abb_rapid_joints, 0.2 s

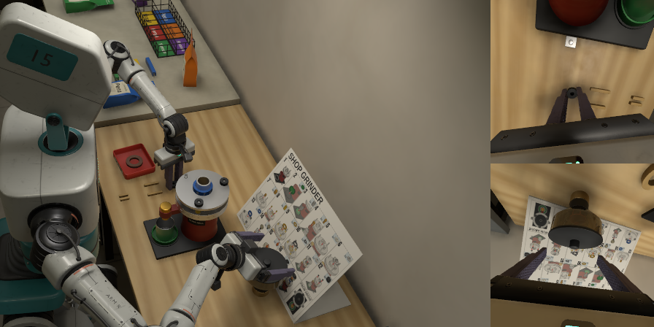R joints 73 56 -89 114 -153 41 -118, 603 -155 157, 78 33 -53, -39 92 0, 128. L joints 82 61 -105 116 -103 72 -4, 382 273 15, 0 0 -100, -88 -47 1, 23. Torso joints 313. Base. Camera 171 -1042 1434, 23 68 -70, 97 -21 12
T_ROB_R: MoveAbsJ [73.3,55.6,-89.5,113.9,-153.5,41.0,-117.5], vmax, fine, tool0;
T_ROB_R: g_MoveTo 127.6;
T_ROB_L: MoveAbsJ [81.7,61.3,-104.5,116.2,-103.4,72.3,-4.2], vmax, fine, tool0;
T_ROB_L: g_MoveTo 22.6;
Set_torso [312.7];
Set_base [0.0,0.0,0.0];

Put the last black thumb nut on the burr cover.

T_ROB_L: MoveAbsJ [83.6,62.1,-102.8,117.6,-101.2,75.0,0.1], vmax, fine, tool0;
T_ROB_L: g_MoveTo 0.0;
Set_base [-0.1,0.0,0.0];
